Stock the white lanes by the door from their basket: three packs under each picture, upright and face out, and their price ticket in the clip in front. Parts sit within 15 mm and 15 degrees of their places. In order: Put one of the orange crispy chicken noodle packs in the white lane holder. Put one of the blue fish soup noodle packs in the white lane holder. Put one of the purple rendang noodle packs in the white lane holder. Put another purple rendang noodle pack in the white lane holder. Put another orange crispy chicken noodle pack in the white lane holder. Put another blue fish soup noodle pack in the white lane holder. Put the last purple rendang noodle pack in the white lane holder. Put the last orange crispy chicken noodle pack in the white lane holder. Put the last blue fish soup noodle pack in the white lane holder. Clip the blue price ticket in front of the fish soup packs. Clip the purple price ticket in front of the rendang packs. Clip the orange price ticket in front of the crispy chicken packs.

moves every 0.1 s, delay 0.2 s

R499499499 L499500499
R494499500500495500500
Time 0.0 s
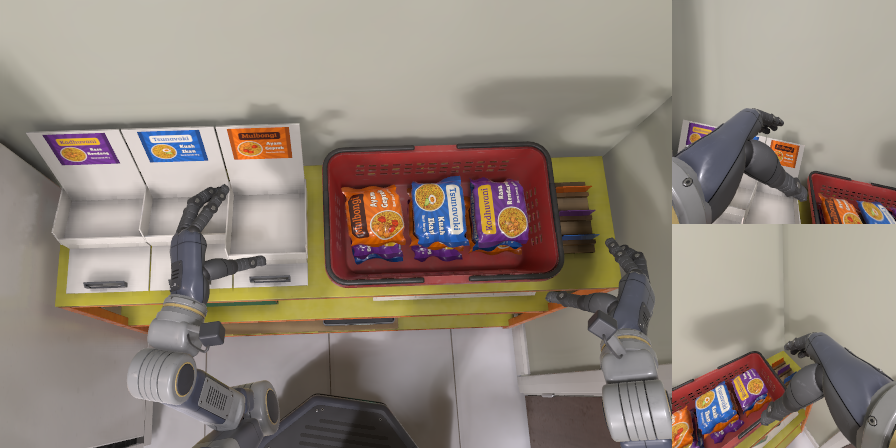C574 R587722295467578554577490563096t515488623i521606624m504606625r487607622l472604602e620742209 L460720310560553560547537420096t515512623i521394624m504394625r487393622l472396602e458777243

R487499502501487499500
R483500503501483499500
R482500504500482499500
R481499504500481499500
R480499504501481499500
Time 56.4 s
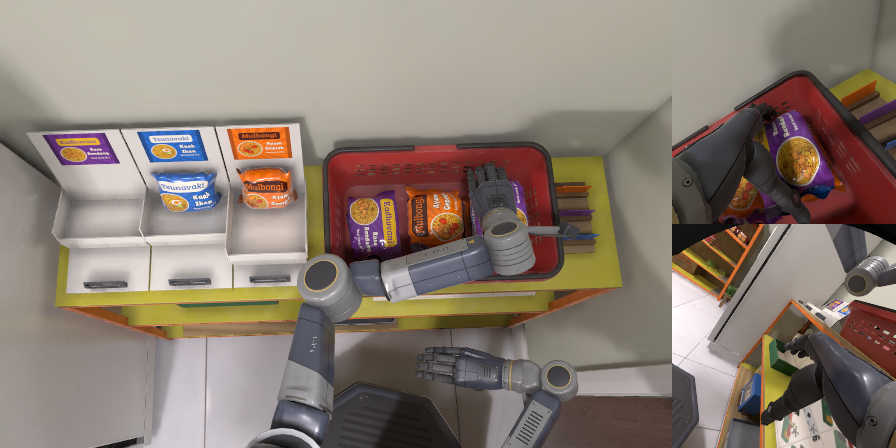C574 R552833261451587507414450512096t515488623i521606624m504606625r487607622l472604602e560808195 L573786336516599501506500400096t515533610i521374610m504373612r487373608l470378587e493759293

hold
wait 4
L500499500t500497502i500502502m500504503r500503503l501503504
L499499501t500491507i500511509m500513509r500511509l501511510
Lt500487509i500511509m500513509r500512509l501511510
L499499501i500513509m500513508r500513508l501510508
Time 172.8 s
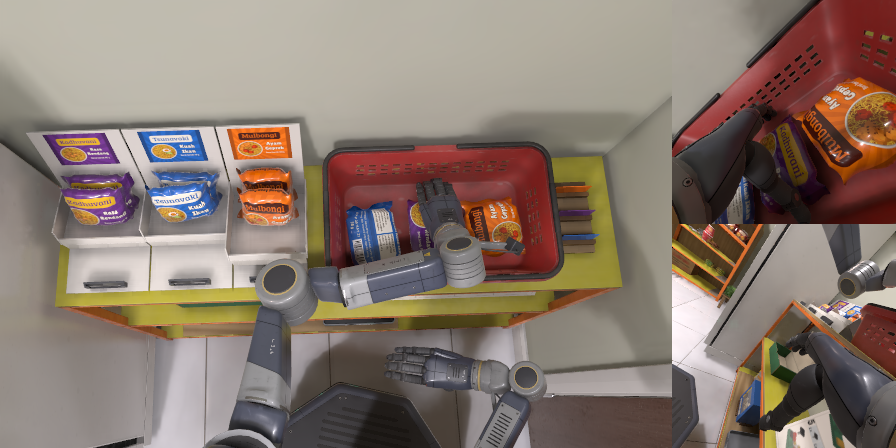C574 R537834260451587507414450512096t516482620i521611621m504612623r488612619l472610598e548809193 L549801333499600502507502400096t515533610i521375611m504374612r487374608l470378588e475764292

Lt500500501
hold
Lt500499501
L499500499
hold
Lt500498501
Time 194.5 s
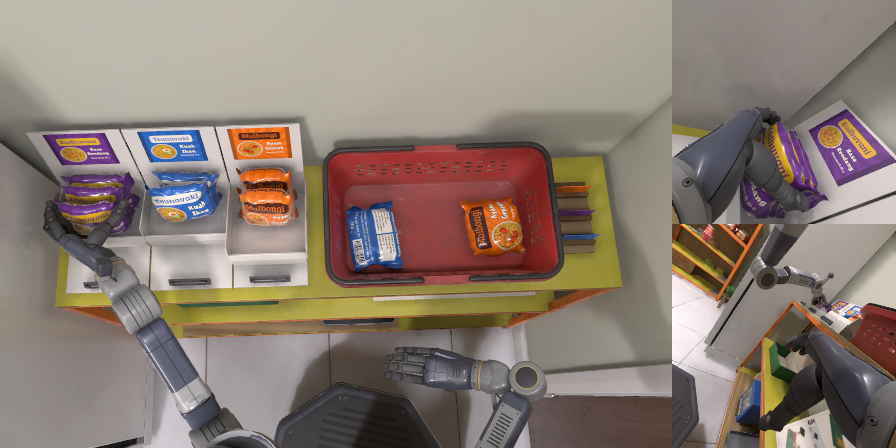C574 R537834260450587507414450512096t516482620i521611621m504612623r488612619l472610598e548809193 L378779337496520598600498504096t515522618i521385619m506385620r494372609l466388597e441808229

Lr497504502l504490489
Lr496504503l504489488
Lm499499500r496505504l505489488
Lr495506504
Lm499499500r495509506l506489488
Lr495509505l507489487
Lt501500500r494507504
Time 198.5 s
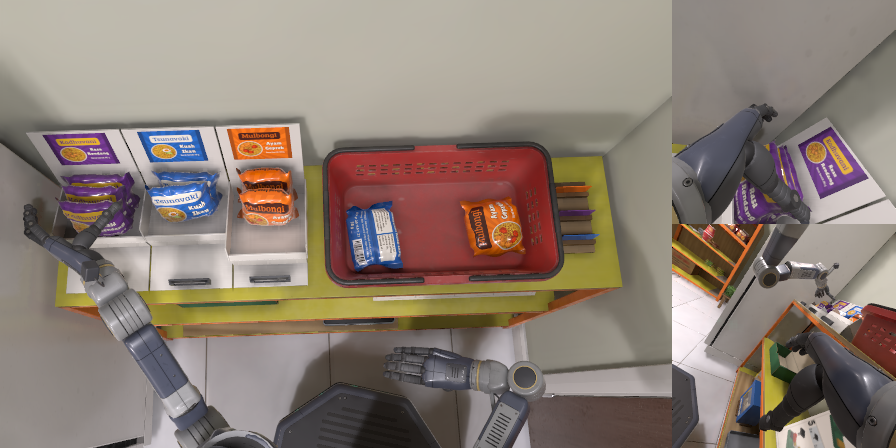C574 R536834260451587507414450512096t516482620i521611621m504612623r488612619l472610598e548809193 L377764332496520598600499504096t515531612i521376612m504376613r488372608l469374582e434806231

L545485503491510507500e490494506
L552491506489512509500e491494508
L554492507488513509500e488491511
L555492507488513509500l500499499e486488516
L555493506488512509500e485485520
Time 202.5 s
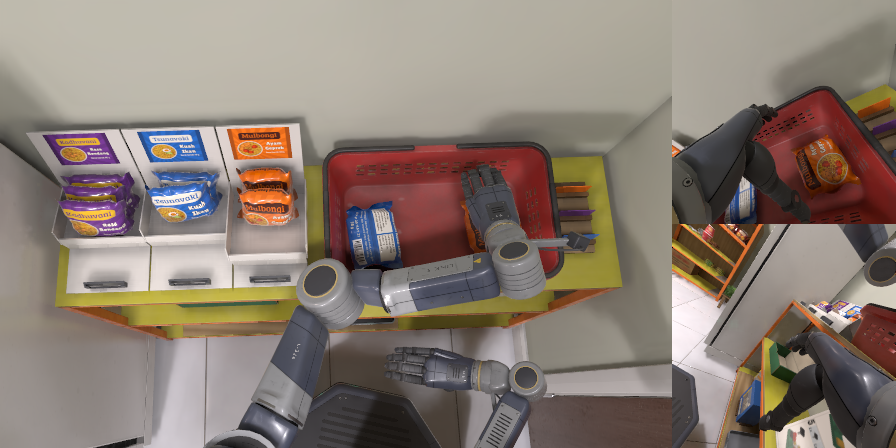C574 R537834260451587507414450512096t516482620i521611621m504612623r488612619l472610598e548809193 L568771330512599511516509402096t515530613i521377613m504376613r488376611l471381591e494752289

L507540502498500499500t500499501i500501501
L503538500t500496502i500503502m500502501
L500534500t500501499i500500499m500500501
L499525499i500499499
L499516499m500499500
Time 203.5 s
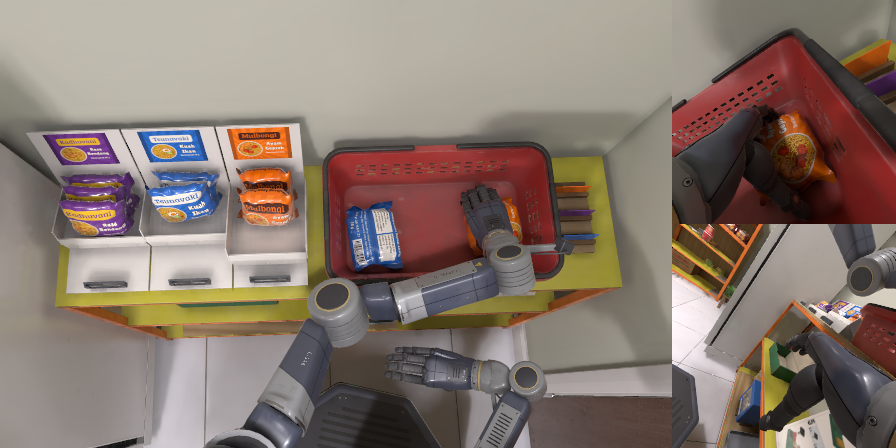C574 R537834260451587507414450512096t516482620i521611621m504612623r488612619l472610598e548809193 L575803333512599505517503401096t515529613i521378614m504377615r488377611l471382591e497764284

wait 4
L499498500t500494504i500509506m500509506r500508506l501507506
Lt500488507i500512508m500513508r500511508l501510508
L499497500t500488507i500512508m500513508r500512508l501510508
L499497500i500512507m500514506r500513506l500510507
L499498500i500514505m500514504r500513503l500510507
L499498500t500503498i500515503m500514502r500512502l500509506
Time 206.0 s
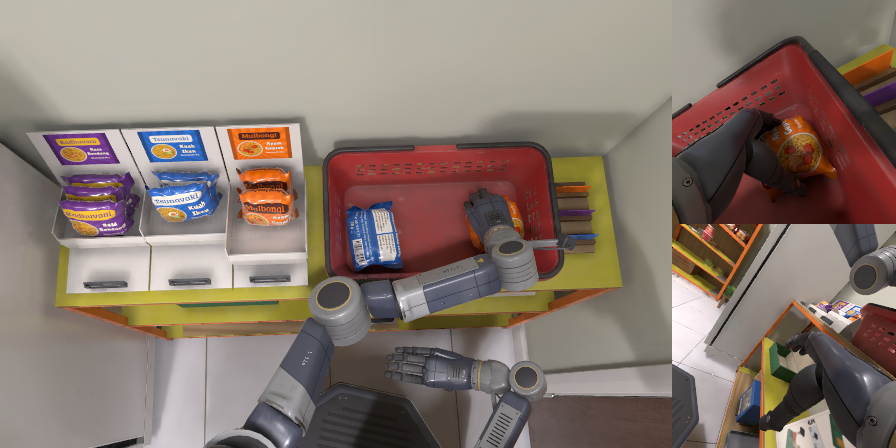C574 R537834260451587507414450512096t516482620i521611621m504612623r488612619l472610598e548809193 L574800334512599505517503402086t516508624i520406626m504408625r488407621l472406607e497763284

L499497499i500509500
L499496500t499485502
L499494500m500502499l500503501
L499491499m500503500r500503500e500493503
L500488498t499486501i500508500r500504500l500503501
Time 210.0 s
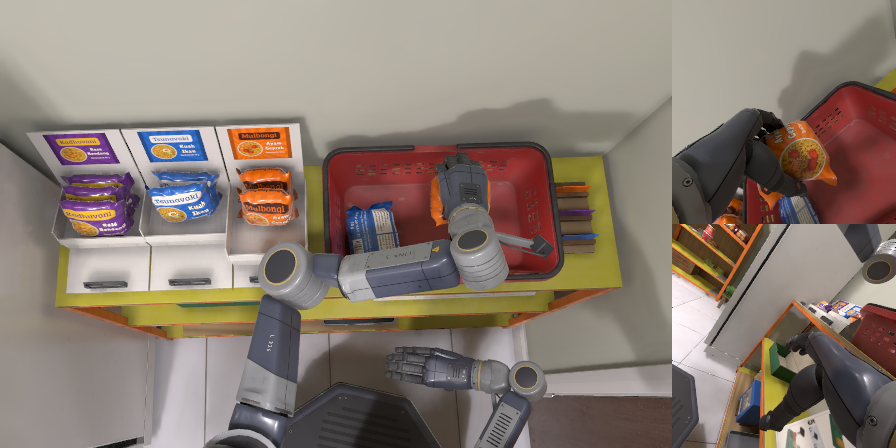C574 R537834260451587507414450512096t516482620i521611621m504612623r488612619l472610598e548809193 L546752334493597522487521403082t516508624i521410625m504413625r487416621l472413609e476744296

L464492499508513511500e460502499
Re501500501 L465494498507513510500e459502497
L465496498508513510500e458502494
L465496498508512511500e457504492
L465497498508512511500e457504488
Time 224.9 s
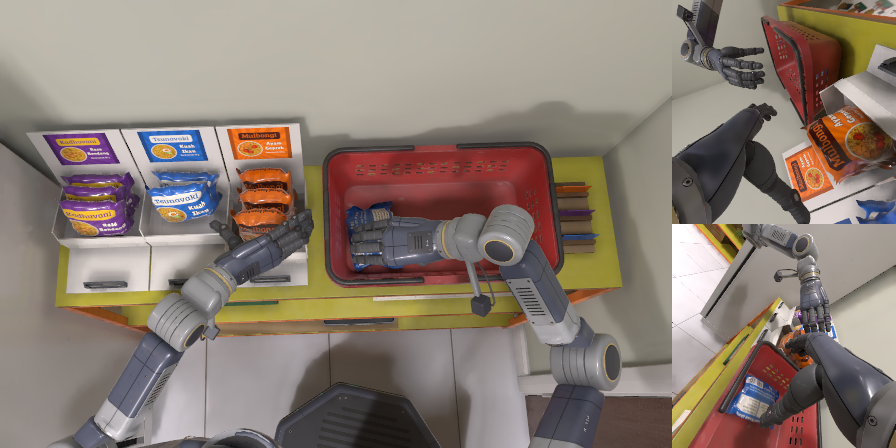C574 R518760312484597518402486491096t515485622i521608623m504609624r488609620l472606601e597758266 L464756323498541591400502497096t515533610i521374611m504373612r487373608l470379588e393763224

R496502507 L503494499486501487500
L505493498486501488500l500499499
L505493498486500488500e498494509
L504494499486500488500e499493510
R500500499501500500500 L503494500486500487500e500496510
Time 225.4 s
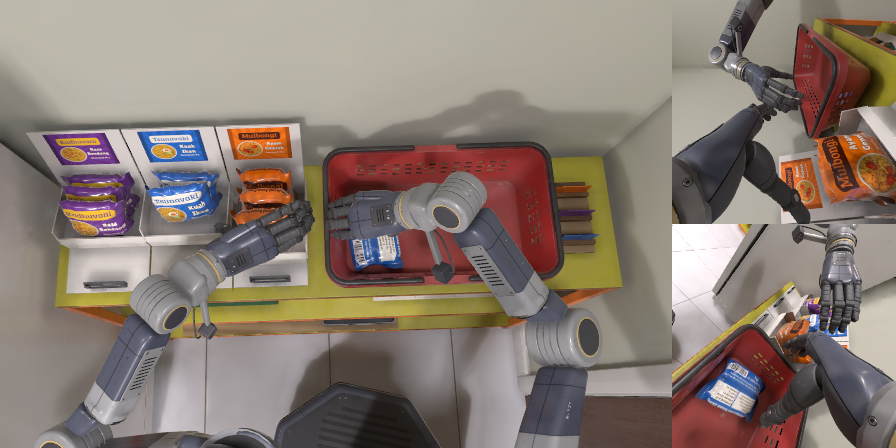C574 R510762322498597525401501485096t515485622i521608623m504609624r488609620l472606601e587748272 L466752322511562578403524495096t515533610i521374611m504373612r487373608l470379588e392760230

L503494499486500487500
L504494499486501488500
L505494499486501488500
L504494499486500488500
L504495499486500487500e501500506
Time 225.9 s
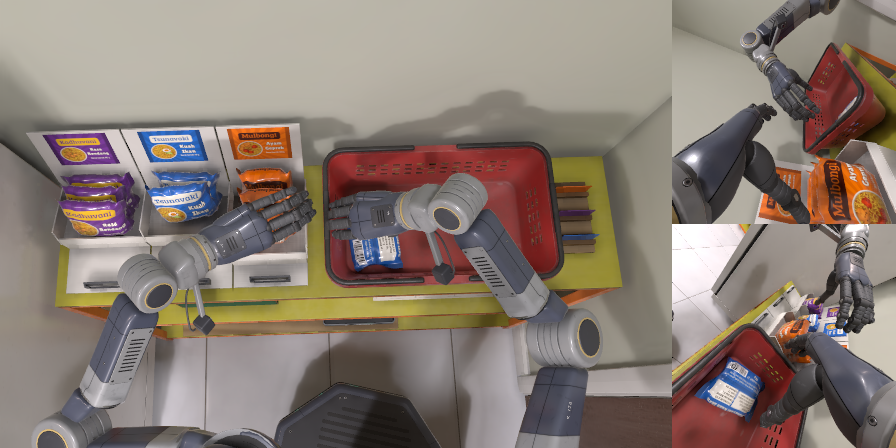C574 R510762323497597526401501485096t515485622i521608623m504609624r488609620l472606601e587749272 L468750322529576559411544486096t515533610i521374611m504373612r487373608l470378587e392758234

L504495499486500487500
L504495499486501488500
L504495499486501488500
L504496499486500487500
L504496499486500487500e503504505
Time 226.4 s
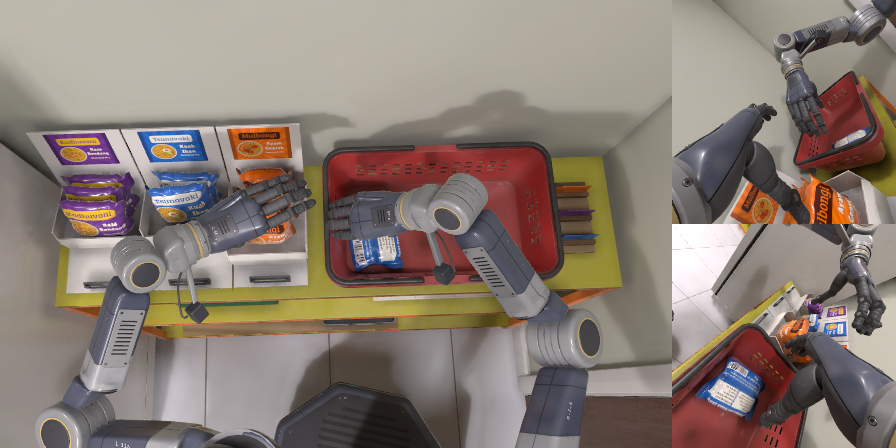C574 R511762323497597526401501485096t515485622i521608623m504609624r488609620l472606601e587749272 L471747321548580537424559472096t515533610i521374611m504373612r487373608l470378587e393758238

L504496499486500488500e502503504
L504496499486500488500e503504505
L504496498486501487500e503506503
L504496499486501487500
L504496499486500488500
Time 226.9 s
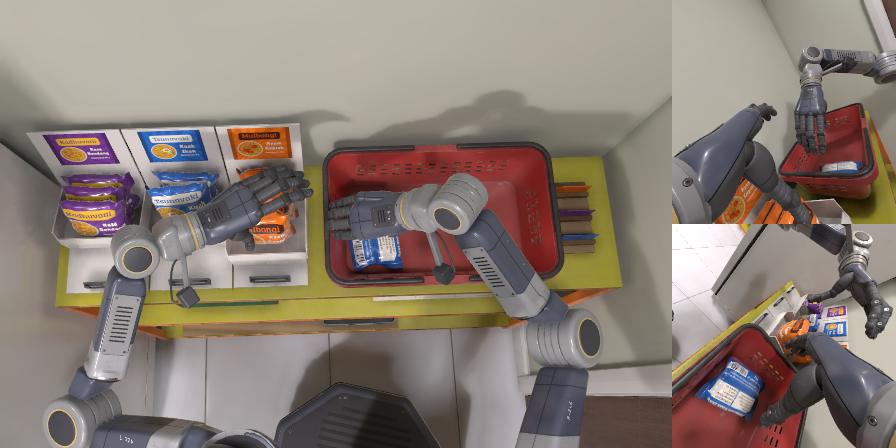C574 R511762323497597526401501485096t515485622i521608623m504609624r488609620l472606601e587749272 L473745320566573516439565456096t515533610i521374611m504373612r487373608l470378587e394761240

L505496499486500488500
L505497498486500487500
L504497498486501487500
L504497498486501488500
L505497498486500488500e508515501
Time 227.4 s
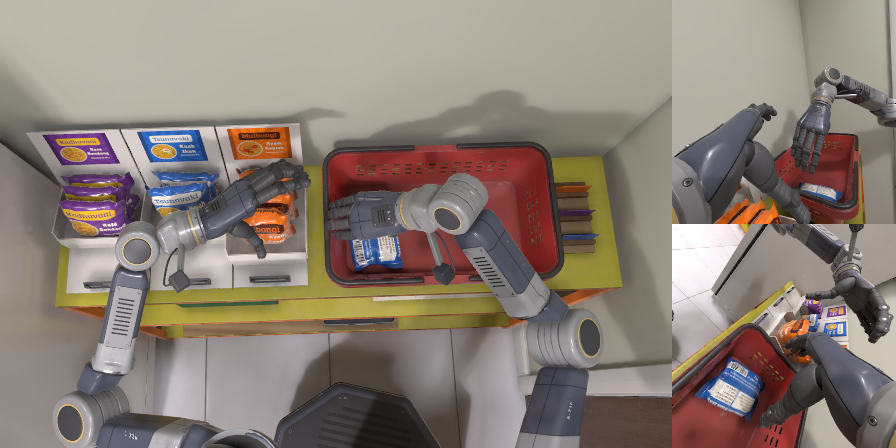C574 R511762323497597526401501485096t515485622i521608623m504609624r488609620l472606601e587749272 L476743319583556498455564438096t515533610i521374611m504373612r487373608l470378587e396765241

L505497498486500488500
L505497498486500487500
L505497498486500487500e511519500
L505497498486501488500e512520499
L505498497486501488500e509515498
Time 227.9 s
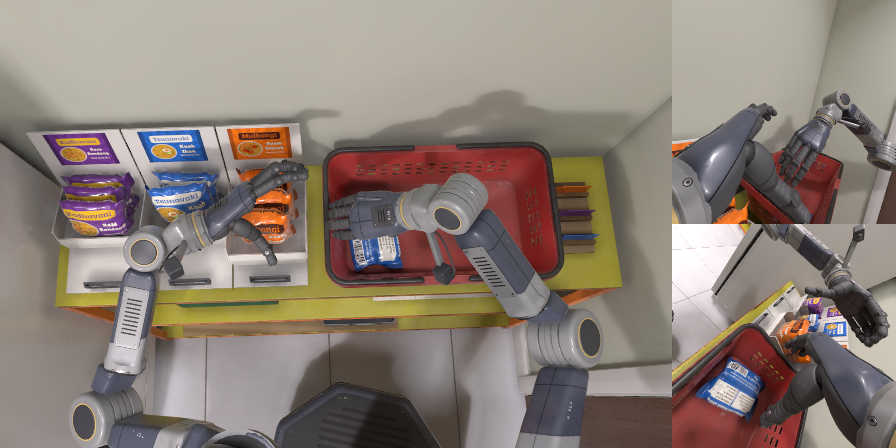C574 R511762323497597526401501485096t515485622i521608623m504609624r488609620l472606601e587749272 L479741319593532485469555422096t515533610i521374611m504373612r487373608l470378587e400773241

L506498497486500488500e510516496
L506497497486500487500e513519496
L506497497486500487500e512516495
L505498497486501488500e508511493
L505497497486501488500
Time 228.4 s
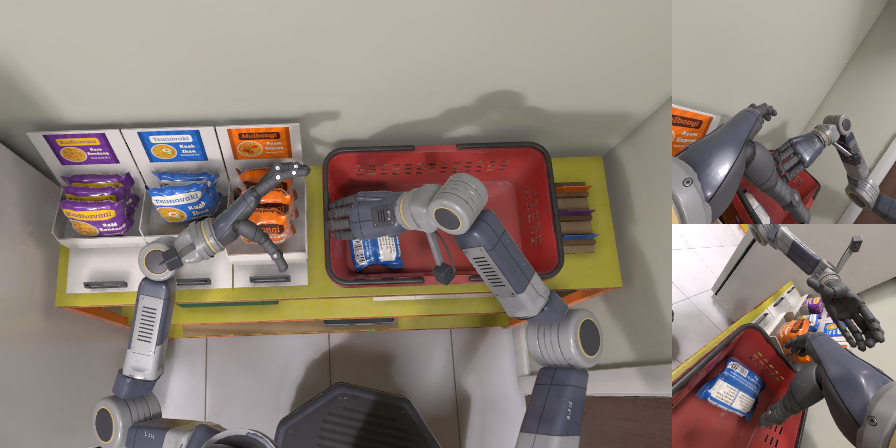C574 R511762323497597526401501485096t515485622i521608623m504609624r488609620l472606601e587749272 L481738318598504479479538410096t515533610i521374611m504373612r487373608l470378587e406783239

L506497497486500487500e513515493
L506498497487500488500e514517493
L504498497492500493500e508509496
hold
hold
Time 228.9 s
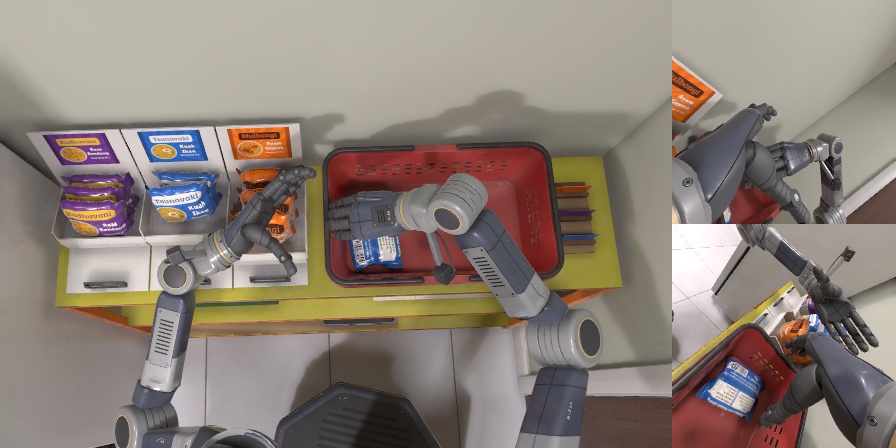C574 R511762323498597526401501485096t515485622i521608623m504609624r488609620l472606601e587749272 L484736317595475481485517403096t515533610i521374611m504373612r487373608l470378587e412790234

hold
R504519500498499500500
R507539501496499500500
R509547501495499500500
R509545501495499500500e504520493
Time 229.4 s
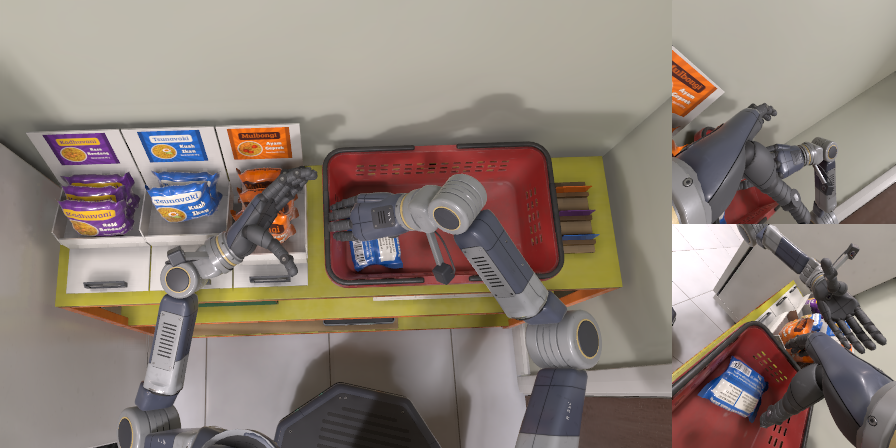C574 R511768323497597524401501484096t515485622i521608623m504609624r488609620l472606601e587751272 L484736317595473482486515402096t515533610i521374611m504373612r487373608l470378587e412791234

R508544501495499500500
R507542500496500500500
R504537499
R502531499
R500523499
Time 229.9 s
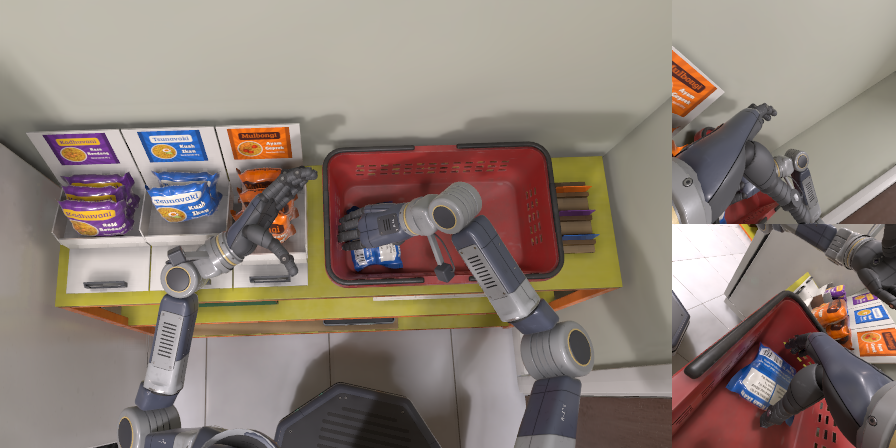C574 R515792324497599515401500483096t515485622i521608623m504607624r488609620l472606601e588763268 L484736317595473482485515402096t515533610i521374611m504373612r487373608l470378587e412791234

R499515499m500502500
R499509498m500503500
R499505498500499499500i500499501
Rm500504499
Rm500505499r500500501
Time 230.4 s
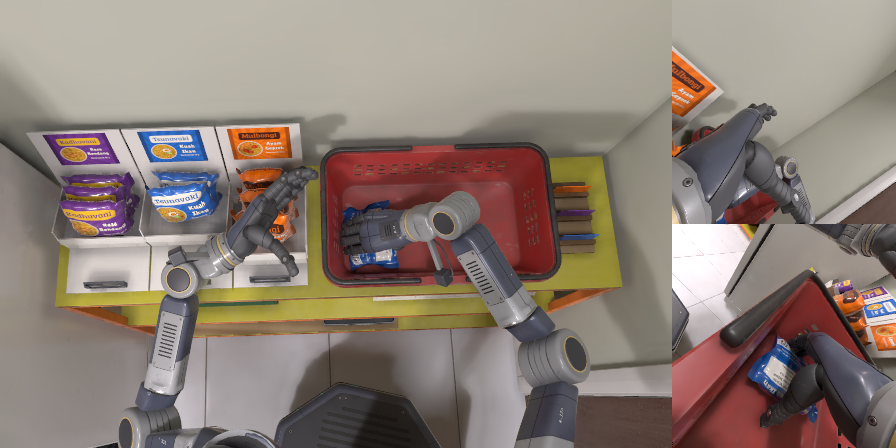C574 R516801324496599516401498484096t515485622i521609622m504606625r488609620l472606601e589769265 L484736317595473482485515402096t515533610i521374611m504373612r487373608l470378587e413791234

hold
Ri501497501
Rm500506499
hold
hold
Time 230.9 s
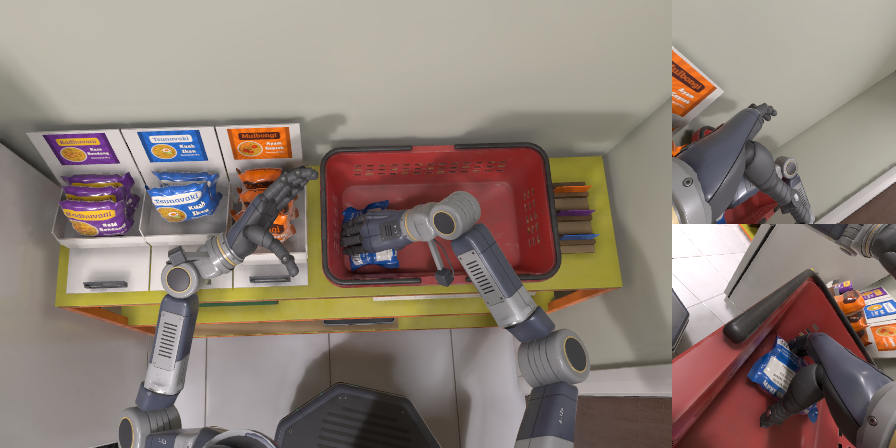C574 R516801324495599516401498483096t515485622i521609623m504607625r488609621l472606601e589769265 L484736317595473482485515402096t515533610i521374611m504373612r487373608l470378587e413791234

R497502498t500506502i500494502m500497500r500493501l500495503
Rt500513502i500488502m500488500r500486501l500490506
R497501499
R498501499t500508501i500492501m500494500r500495500
R499501499t500506501m500499500r500495500l500498501
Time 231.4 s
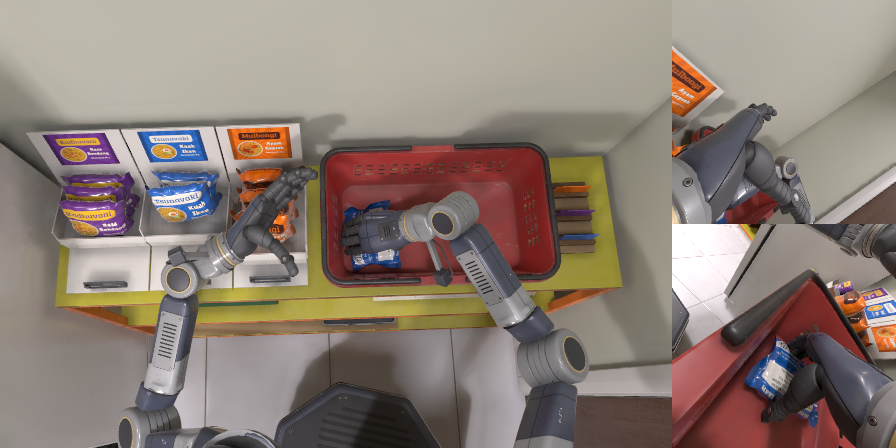C574 R515801323496599516402498483095t515491623i521601625m504600625r488600622l472600605e588769265 L484736317595473482486515402096t515533610i521374611m504373612r487373608l470378587e412791234

R500501499t500509501i500494501m500498500r500493500l500495502
R500501499t500514502i500491502m500496501
Rt500517502i500490502
R500501499i500490501m500496500r500495500
hold
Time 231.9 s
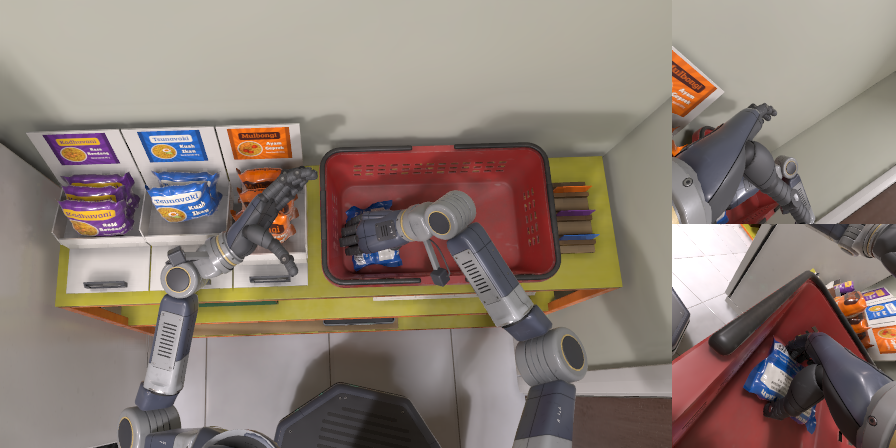C574 R514801323496599515402499483084t515498624i521598625m504595625r487594621l472592608e588769266 L484736317595473482486515402096t515533610i521374611m504373612r487373608l470378587e412791234

R501501499
R501500499t501511500i500493501m500497500r500496500l500499501
Rt501509500
R501500499t501507500r500496500l501498501
R501499499t500504500r500495500l500498500
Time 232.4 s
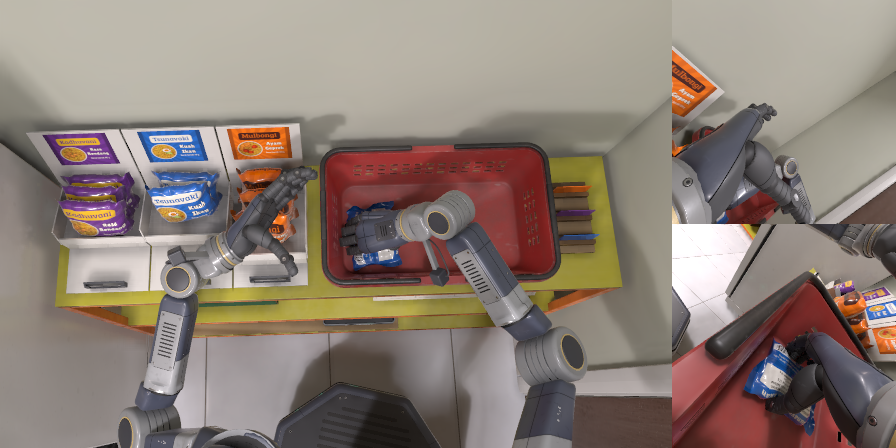C574 R514800323497599515402499483073t515505625i521593625m504593625r487592621l472592608e587768266 L484736317595473482485515402096t515533610i521374611m504373612r487373608l470378587e412791234

Rt500502500i500496500l500499500
R501498499t500501500
R501496499t500497500i500499500m501500500
R501493499i500499500l500499500
R501491499
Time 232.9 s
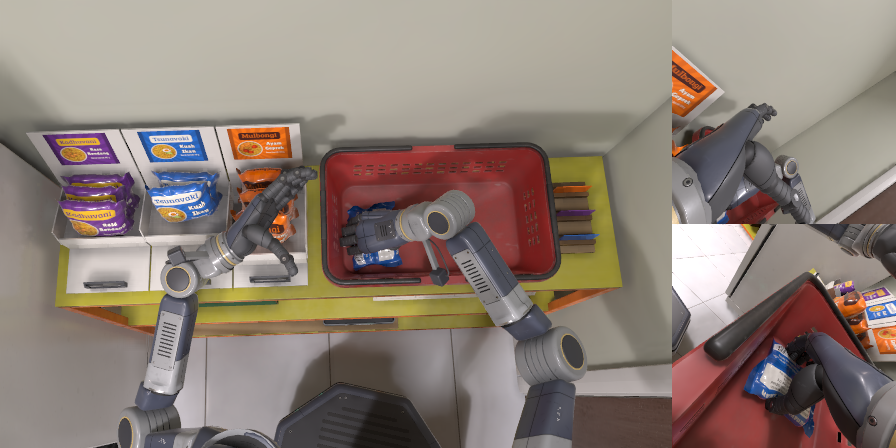C574 R514800323497599515402500483073t515504625i521592626m504592625r487589621l472589609e587768266 L484736317595473482486515402096t515533610i521374611m504373612r487373608l470378587e412791234

R501490499t500502500m500499500e502492503
R500488499
R500485499
R500483499
R501488498
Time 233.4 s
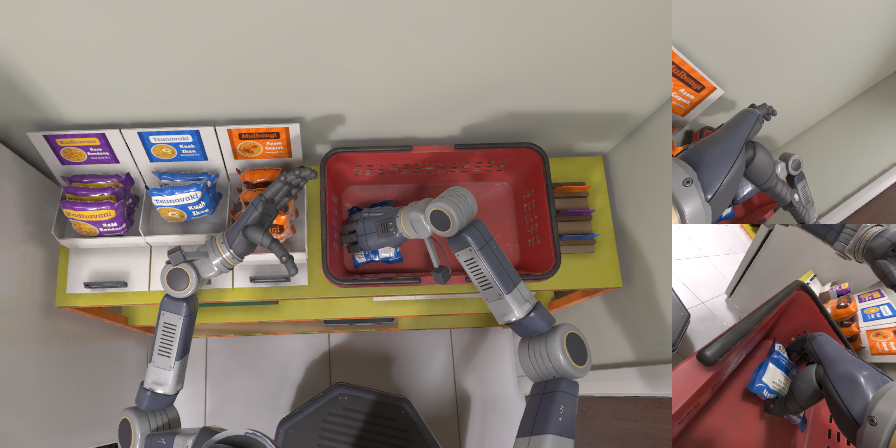C574 R514795323497599515401500483076t515501624i521593625m504591625r487587621l472588609e588765267 L484736317595473482485515402096t515533610i521374611m504373612r487373608l470378587e412791234

R501495498
hold
hold
hold
hold
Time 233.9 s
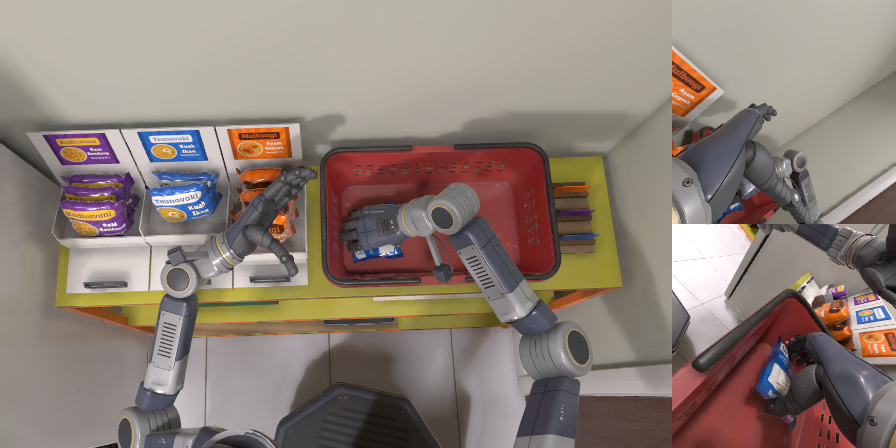C574 R514791323497599515401500483076t515501624i521593625m504591625r487587621l472588609e588763268 L484736317595473482485515402096t515533610i521374611m504373612r487373608l470378587e412791234

hold
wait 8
R501480499
R501462499
R500454499
R500455498e498473508
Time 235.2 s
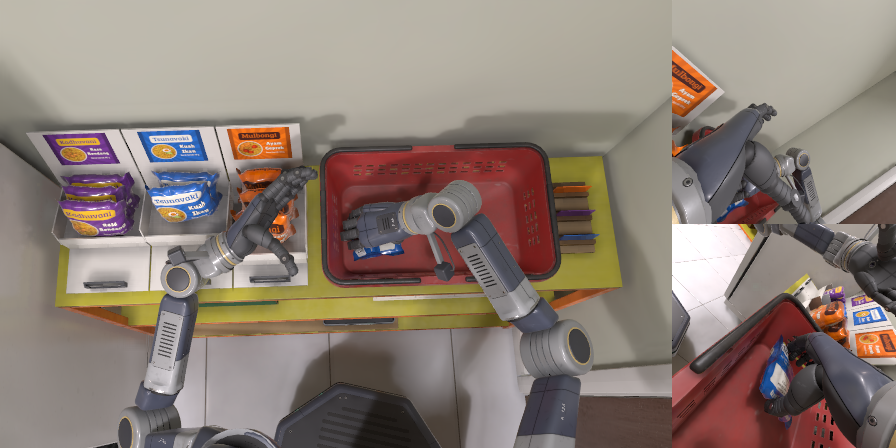C574 R514786324497599515401500483076t515501624i521593625m504591625r487587621l472588609e588762268 L484736317595473482485515402096t515533610i521374611m504373612r487373608l470378587e412791234

R499456497500500501500
R498459496500501503500
R497466495501501510500
R498474495502502516500
R499481494501502519500
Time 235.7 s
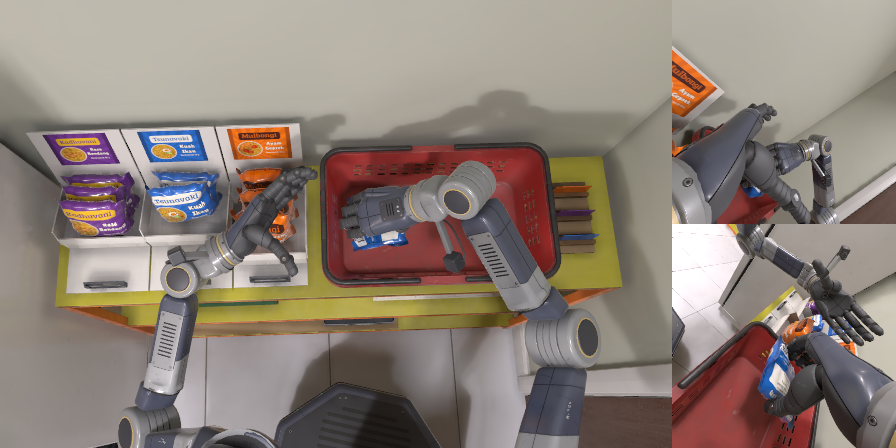C574 R513763323493599516401496483076t515501624i521593625m504591625r487587621l472588609e587750272 L484736317595473482485515402096t515533610i521374611m504373612r487373608l470378587e412791234

R497483493501502519500
R495484492502502519500
R495485492502502519500e507522490
R496485492502502518500
R496485493502502518500
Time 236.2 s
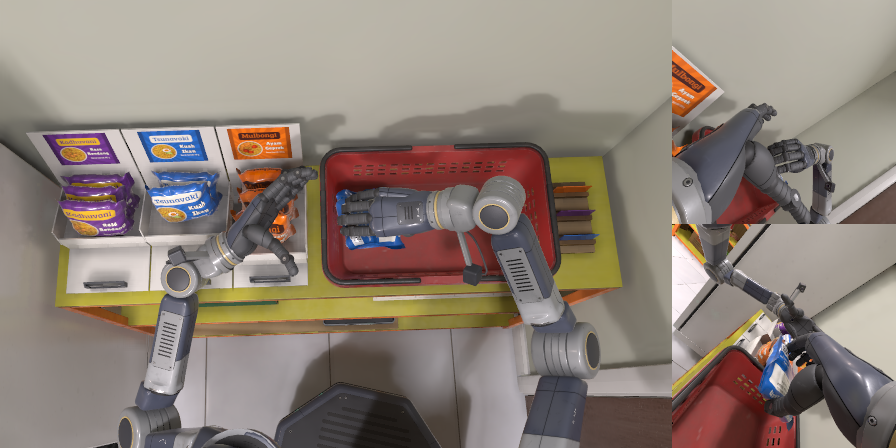C574 R510753320461590519408463487076t515501624i521593625m504591625r487587621l472588609e591759268 L484736317595473482485515402096t515533610i521374611m504373612r487373608l470378587e412791234

R495485492502501519500
R495486492502502519500
R495486493501502519500
R495485493501502519500
R494486492502502519500
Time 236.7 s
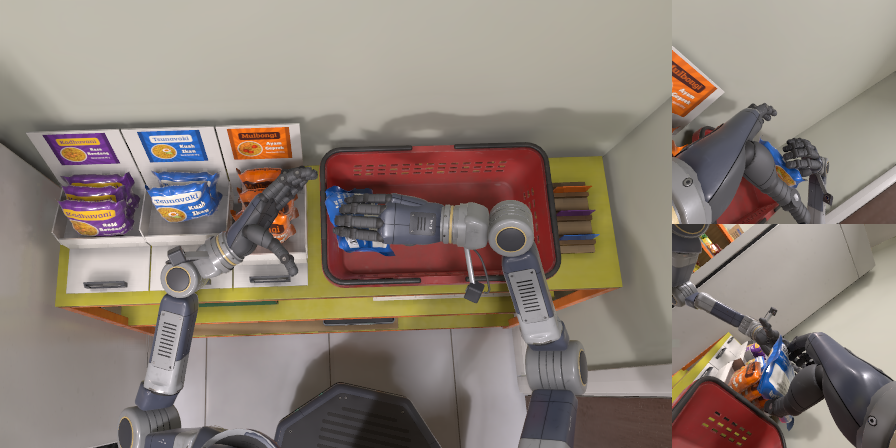C574 R506744316433570524426434488076t515501624i521593625m504591625r487587621l472588609e591773262 L484736317595473482485515402096t515533610i521374611m504373612r487373608l470378587e412791234

R494486492502502519500
R494486492502501519500
R494486492502501518500
R494486492502502518500e485519486
R494486492502502519500e484518486
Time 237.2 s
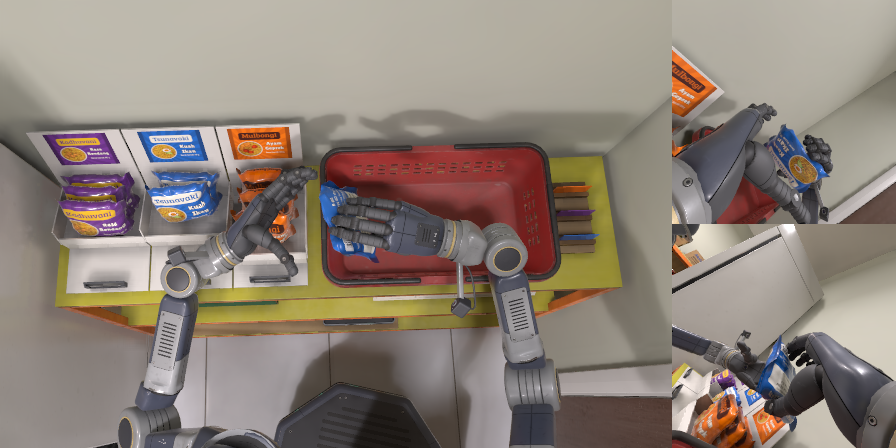C574 R502735313414542528453412488076t515501624i521593625m504591625r487587621l472588609e584786254 L484736317595473482485515402096t515533610i521374611m504373612r487373608l470378587e412791234

R493486492502502519500
R493487493502502517500
R496492495501501511500
hold
hold
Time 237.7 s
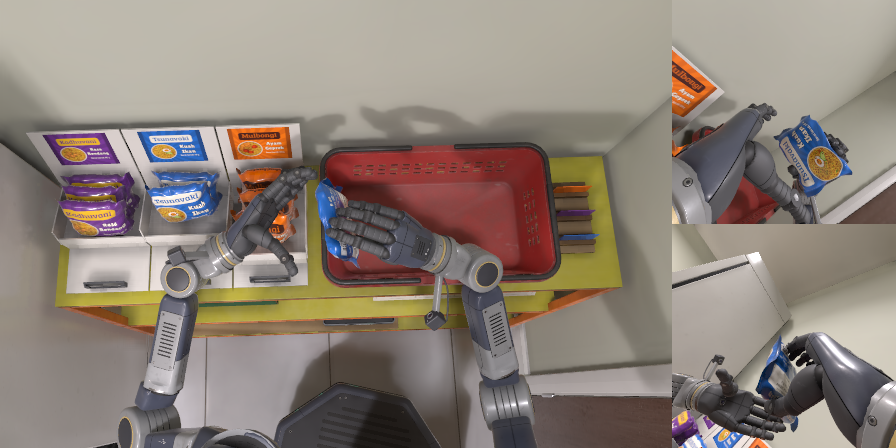C574 R498728310406512532483402487076t515501624i521592625m504591625r487587621l472588609e575796247 L484736317595473482485515402096t515533610i521374611m504373612r487373608l470378587e412791234

hold
hold
hold
hold
R501499497
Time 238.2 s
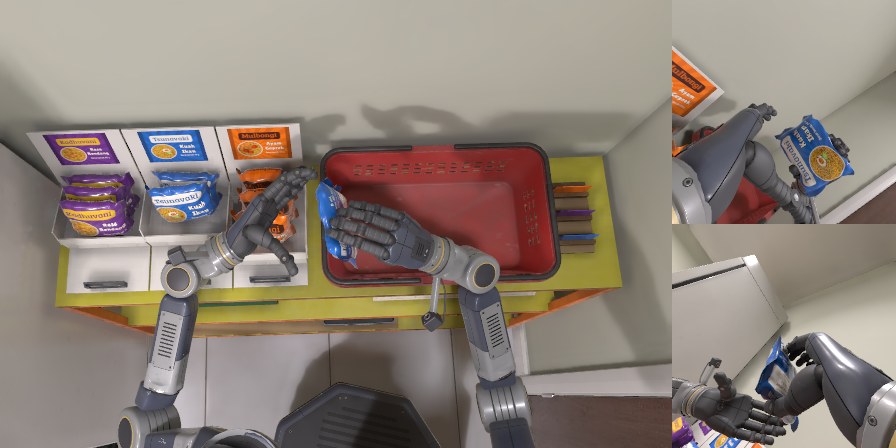C574 R498727310406510532485402486076t515501624i521592625m504591625r487587621l472588609e573796246 L484736317595473482485515402096t515533610i521374611m504373612r487373608l470378587e412791234

hold
hold
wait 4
L516490493496497500500t500501498i500498498m500498498r500499498l500499498
L531481487493493500500
L534481486494494500500t500501499
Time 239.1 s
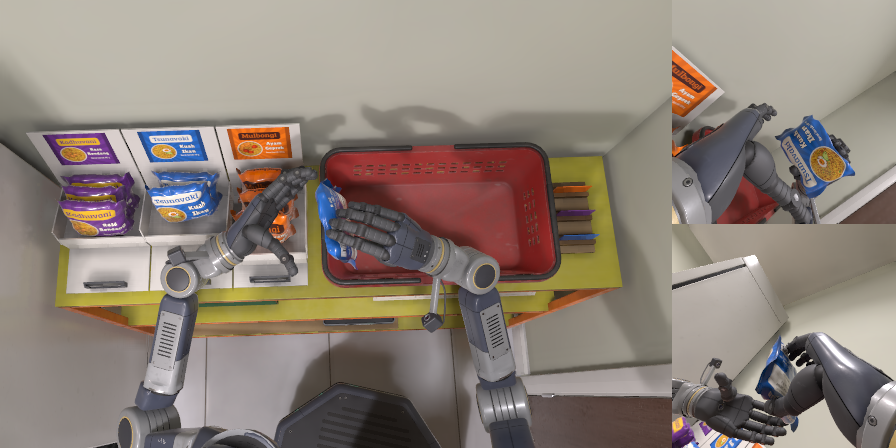C574 R498727310406510532485402486076t515501624i521592625m504591625r487587621l472588609e574797246 L484736317595473482485515402096t515533610i521374611m504373612r487373608l470378587e412791234

L529486490497497500500l499498498e482477511
L525490494
L521493496
L513496497
hold
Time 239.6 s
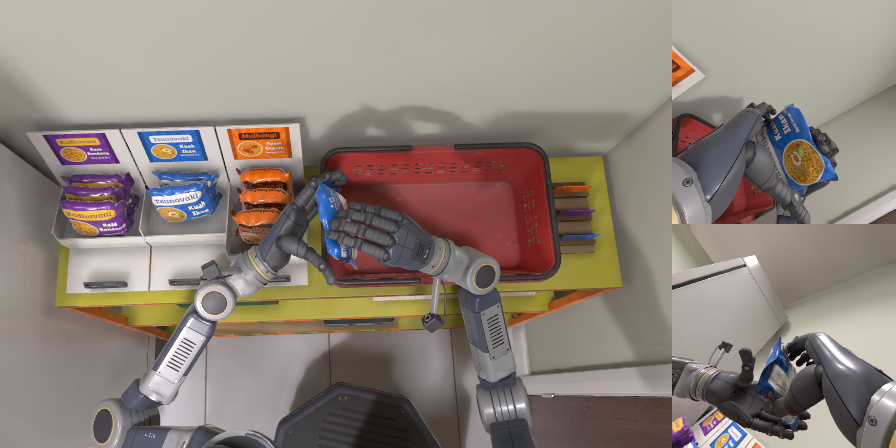C574 R498727310406510532485402486076t515501624i521592625m504591625r487587621l472588609e573796246 L499728313596472491493507401096t515534608i521372609m504371610r487372606l470377587e404781238

L501499498
hold
hold
Lt500499501i500503502m500503502r500501502l501503503
Lt500491507i500511509m500511509r500510508l502510510
L501499499t500488509i500512509m500512509r500511509l502510510
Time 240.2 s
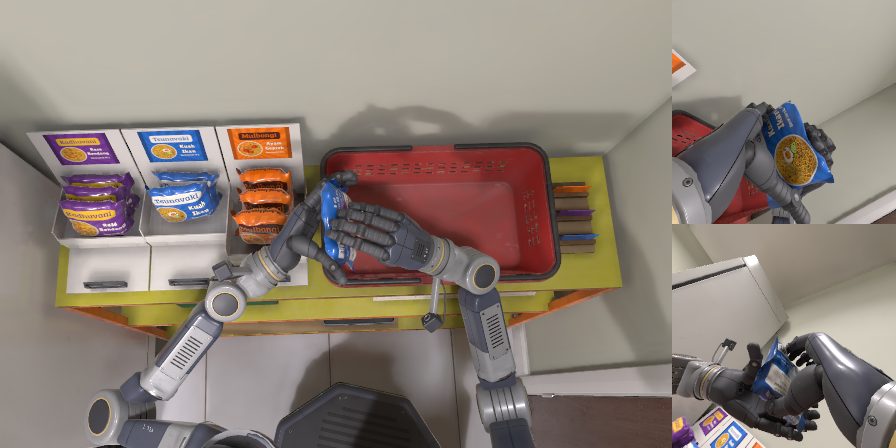C574 R498727310406510532485402486076t515501624i521592625m504591625r487587621l472588609e573796246 L502727312596472491493507401096t515534608i521372609m504371610r487372606l470377586e403779240

Li500512509m500512509r500512509l501509508
L501499499t501493505i500514509m500513508r500512508l501511508
Lt501495503i500513508m500512506r500513507l500511507
Lt500495502i500517506m500513503r500514504l500510507
Lt500494503i500504501m500511501r500513502l500508505
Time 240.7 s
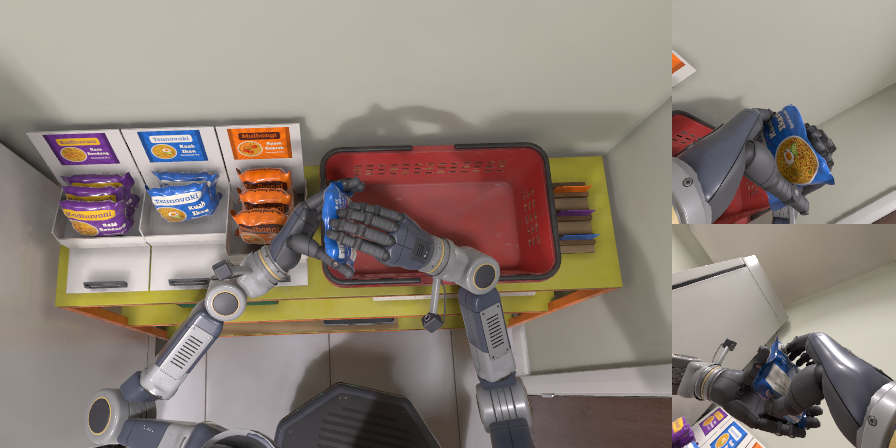C574 R498727310406510532485402486076t516501624i521592625m504591625r487587621l472588609e573796246 L502727313596472491493507401096t515523617i521386621m504389623r487387619l472392599e403779241

Lt500490505m500506500r500506500
Lt500490505i500496499m500504500r500504500l501500500
Lt500486505l500501501
Lt500492502m500501500
Lt501492502i500506502m500503500r500502500
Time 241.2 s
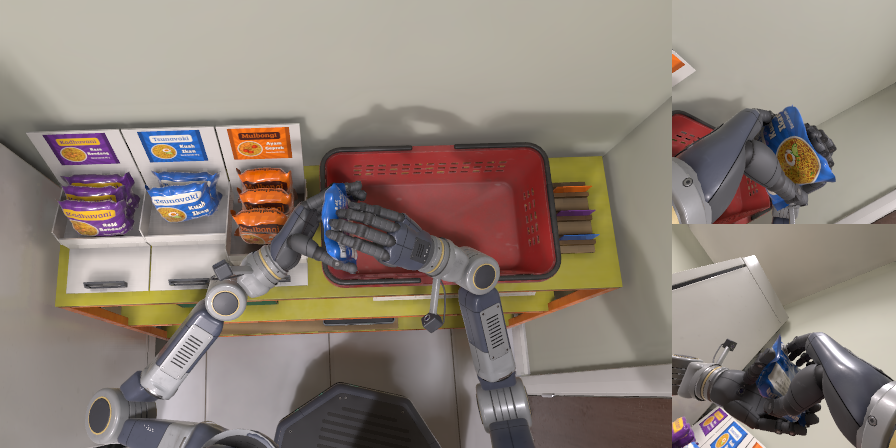C574 R498727310406510532485402486076t517501624i521592625m504591625r487587621l472588609e573796246 L502727313596472491493507401096t514516622i521390622m504401625r487400621l472400604e404779241

Lt501484504i500513505m500509501r500506500l500504502
Lt501480505i500515505m500511500l501505502
hold
L500500499500499500500t500485503i500510503m500505500r500504501l500503501
L500500500
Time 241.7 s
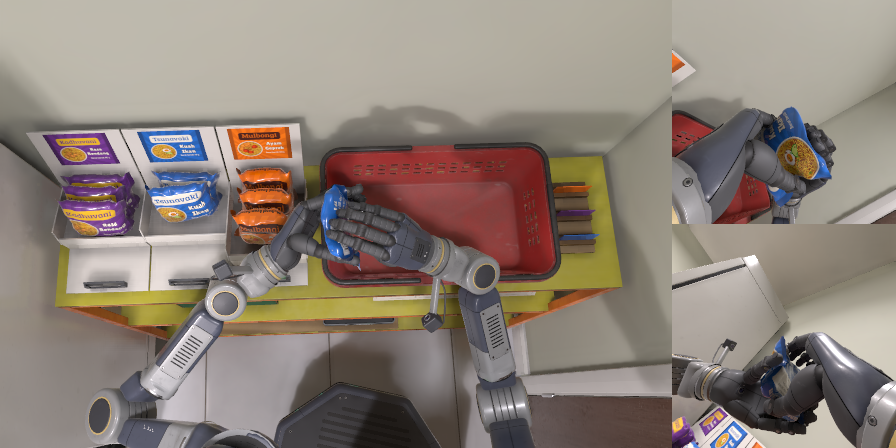C574 R498727310406510532485402486076t517501624i521593625m504591625r487587621l472588609e573796246 L502727313596472491493507401085t515503625i521398626m504410625r487405621l472404607e404779241

Lt500491501
Ll500501501
Lt499494500
L500499500t499496500
Lt499497500i500502500r500502500
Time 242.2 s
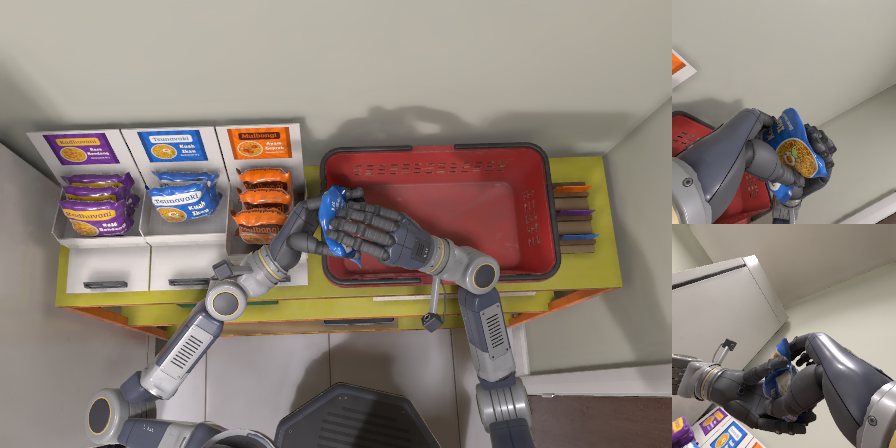C574 R498727310406510532485402486077t516500624i521592625m504591625r487587621l472588609e573796246 L502727313596472492494507400075t516497627i521403627m504412625r487407622l472406607e404779241

Lt499499500i500501500l501502501
L501500500t499500500
Lt499500500i500498499m500499500
Lt499500500i500497499
L500500499
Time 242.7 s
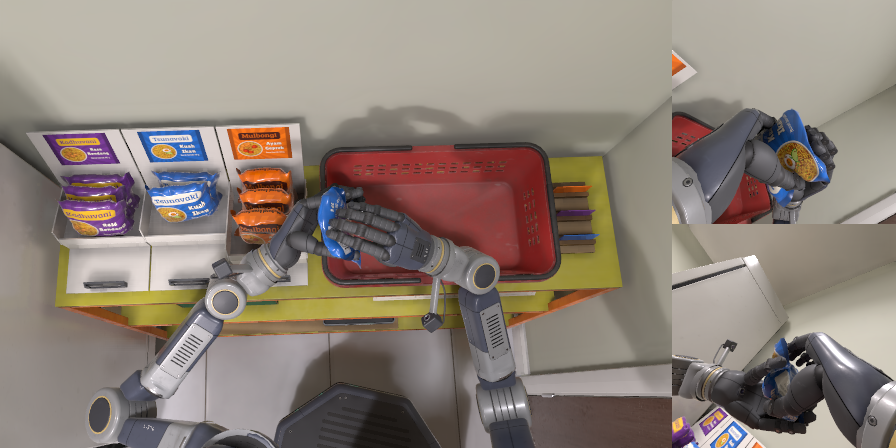C574 R498727310406510532485402486076t516500624i521591625m504591625r487587621l472588609e573796246 L502727314596472492494507400078t516502626i521405627m504413625r487409622l472408608e404779241

hold
L500499499t499496500
Li500498499
hold
L501500499t500497501r500501500
Lt500498501i500497499
Lt500499500
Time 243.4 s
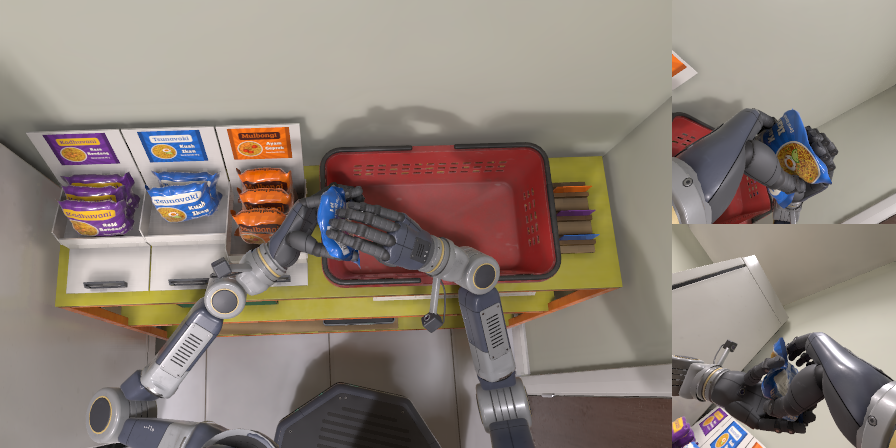C574 R498727310406510532485402486076t516500624i521591626m504591625r487587621l472588609e573796246 L502727314596472492494507400081t515504625i521404627m504412625r487409622l472409608e404779241

Lt499497500
Lt499495501i500498499
Lt499495501
Lt499497501i500497499
hold
